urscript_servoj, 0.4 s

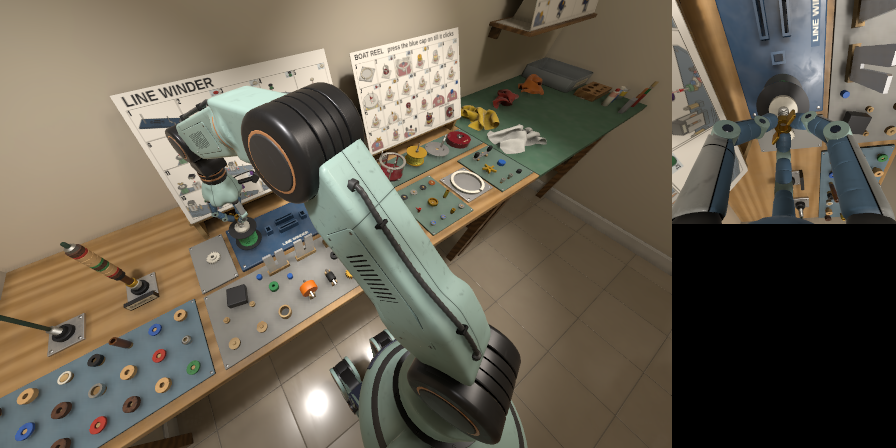R joints -19 36 73 -3 63 -123, 549 189 137, 0 0 -100, -80 60 0, 14, tips 0 -17 146, 14 7 146, -12 6 146. Torso joints 246. Base. Camera 37 171 669, 50 -32 -80, -53 -85 0
servoj([-0.3273, 0.6197, 1.2781, -0.0567, 1.0969, -2.1496])
rq_move(230)
set_thumb([0.000, -0.017, 0.146])
set_index([0.014, 0.007, 0.146])
set_middle([-0.012, 0.006, 0.146])
set_torso([0.246])
set_base([0.000, 0.000, 0.0000])

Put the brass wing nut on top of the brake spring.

servoj([-0.3274, 0.6298, 1.2865, -0.0573, 1.0782, -2.1482])
rq_move(255)
set_thumb([0.000, -0.004, 0.139])
set_index([-0.001, -0.004, 0.137])
set_middle([0.000, -0.002, 0.139])
